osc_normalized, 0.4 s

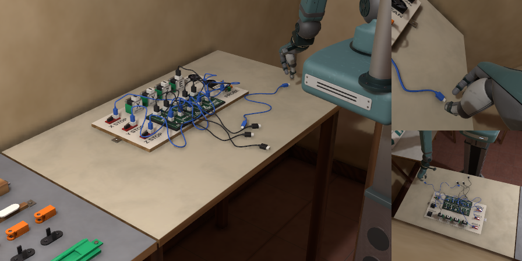R 559 -271 57, -4 -14 -99, 95 -31 0, 9, tips 15 30 125, 15 64 125, 6 44 74. Base. Camera -654 1175 867, 67 -56 -49, -64 -76 -1

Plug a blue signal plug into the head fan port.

[0.001, -0.010, -0.002, 0.000, 0.000, 0.000, 0.80, 0.000, 0.000, 0.000, 0.000, 0.000, 0.000, 0.000, 0.000, 0.000, 0.000, 0.000, 0.000]
